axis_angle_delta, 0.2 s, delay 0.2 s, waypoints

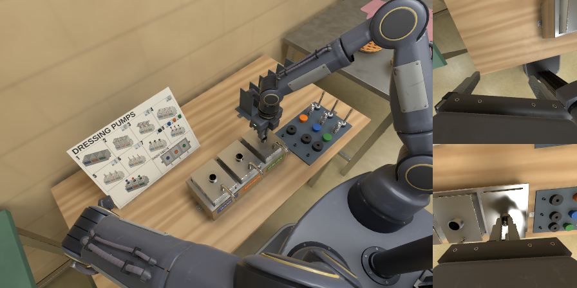R 469 -97 172, 0 0 -100, 0 -100 0, 12. L 359 447 303, 0 0 -100, -35 -94 0, 110. Base. Camera 157 346 906, 45 -32 -83, -64 -76 -5

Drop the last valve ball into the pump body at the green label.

right position: 0.1 -0.1 0.0; gripper: 3.2
left position: 0.0 0.0 0.0; rotation: 0.47 -0.23 0.85 0.6
base: 0.0 0.0 -0.1
